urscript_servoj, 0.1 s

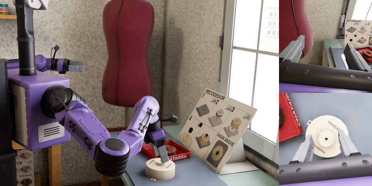R joints 141 113 40 138 25 111 20, 384 -402 783, 29 -14 -95, -44 -90 0, 58. L joints 79 105 110 132 -36 -14 134, 499 281 1044, 81 -59 -7, -59 -80 -12, 94. Torso joints 592. Base. Camera -565 -1204 1313, 70 68 -22, 70 -71 2
servoj([2.4536, 1.9655, 0.6946, 2.4001, 0.4356, 1.9361, 0.3541]) # right
rq_move(98) # right
servoj([1.3760, 1.8373, 1.9202, 2.3101, -0.6211, -0.2416, 2.3421]) # left
rq_move(0) # left
set_torso([0.592])
set_base([0.000, 0.000, 0.0000])

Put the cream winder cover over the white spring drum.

servoj([2.4436, 1.9805, 0.6583, 2.3951, 0.4178, 1.8932, 0.3721]) # right
set_base([0.000, 0.000, -0.0001])
